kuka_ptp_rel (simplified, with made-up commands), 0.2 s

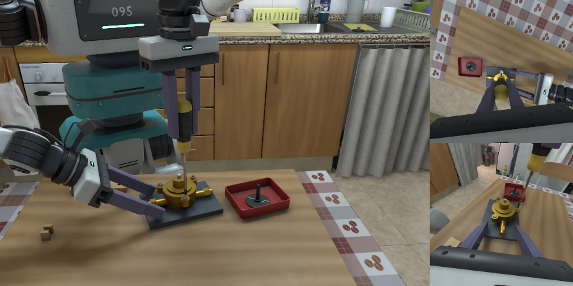R joints 70 56 -100 111 -67 25 -54, 415 -53 43, 13 79 -60, 99 -16 0, 76. L joints 110 10 -99 81 110 -88 74, 464 0 217, 0 0 -100, 8 -100 0, 28. Torso joints 312. Base. Camera 1007 -244 484, -77 45 -45, 50 87 0

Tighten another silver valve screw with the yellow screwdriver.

R: PTP_REL {A1 -0.06, A2 -0.02, A3 0.04, A4 -0.07, A5 0.07, A6 0.02, A7 -0.09}
L: PTP_REL {A1 1.22, A2 -0.53, A3 -1.73, A4 -0.13, A5 1.26, A6 1.07, A7 25.11}
L: GRIP(0.0)
